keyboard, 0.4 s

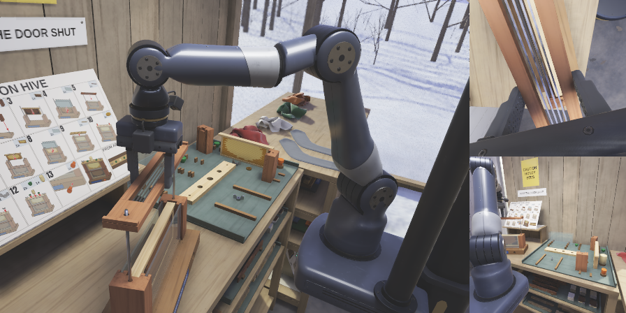R -134 332 560, 0 100 0, 99 0 -11, 57. Base. Camera 639, 4 43 90, 100 -9 0

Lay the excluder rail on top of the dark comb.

> f71 w1 x10
